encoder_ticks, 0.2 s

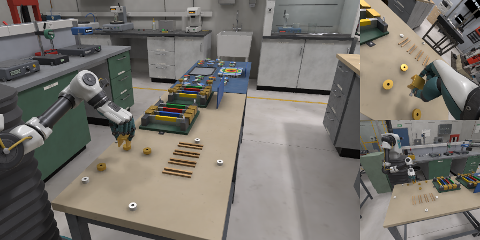R joints -14 21 123 -16 -98 73, 310 -396 947, 1 0 -100, 36 -93 0, 17, tips 15 24 124, 15 69 125, 6 44 63, -10 41 57, -22 41 51. Torso joints 459. Base. Camera -246 -981 1381, 77 48 -43, 53 -85 -1
1892,2287,3447,1869,931,2874,17,15,24,124,15,69,125,6,44,63,-10,41,57,-22,41,51,459,0,0,2048

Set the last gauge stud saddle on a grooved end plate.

1913,2322,3499,1901,858,2868,2,16,38,121,17,55,122,6,45,63,-10,42,56,-21,41,51,459,0,0,2048
